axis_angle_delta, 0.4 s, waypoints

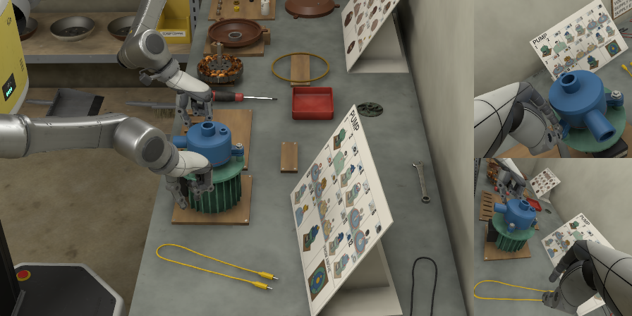R 582 -326 226, 0 0 -100, 71 70 0, 9, tips 16 32 134, 17 69 136, 7 47 81, -11 44 71. L 557 18 171, 0 -12 -99, -100 -1 0, 1, tips 17 -38 133, 19 -64 134, 7 -47 71, -11 -44 63. Base. Camera 798 -1569 1246, -7 80 -59, 100 6 -4

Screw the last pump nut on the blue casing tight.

right position: 0.0 -0.2 -0.1; rotation: 1.00 0.03 0.05 0.1; gripper: 0.9; thumb: 0.0 0.0 0.0; index: 0.0 0.0 0.0; middle: 0.0 0.0 0.0; ring: 0.0 0.0 -0.1
left position: -0.1 -0.3 0.0; rotation: -0.01 0.00 1.00 44.2; gripper: 0.3; thumb: -0.1 -0.1 0.0; index: -0.2 0.0 0.0; middle: -0.1 0.0 0.8; ring: 0.0 0.1 0.8
base: 0.0 0.0 0.0
